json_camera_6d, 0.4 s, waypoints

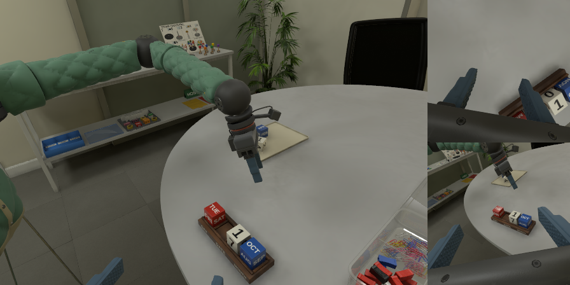R -56 151 276, 24 -25 94, 97 5 -24, 110. L 118 76 677, 35 89 31, -19 39 -90, 62. Base. Camera 535, -7 -86 -51
{"right": {"position": [-0.056, 0.151, 0.276], "rotation": [-0.011, -0.966, -0.259, 0.970, 0.053, -0.238], "gripper": 0.110}, "left": {"position": [0.118, 0.076, 0.677], "rotation": [0.919, -0.254, -0.300, -0.188, 0.386, -0.903], "gripper": 0.062}, "base": [0.000, 0.000, 0.000]}

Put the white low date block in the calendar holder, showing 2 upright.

{"right": {"position": [-0.056, 0.151, 0.277], "rotation": [-0.010, -0.966, -0.258, 0.970, 0.054, -0.238], "gripper": 0.110}, "left": {"position": [0.151, 0.004, 0.803], "rotation": [0.953, -0.250, 0.169, 0.226, 0.220, -0.949], "gripper": 0.062}, "base": [0.000, 0.000, 0.000]}
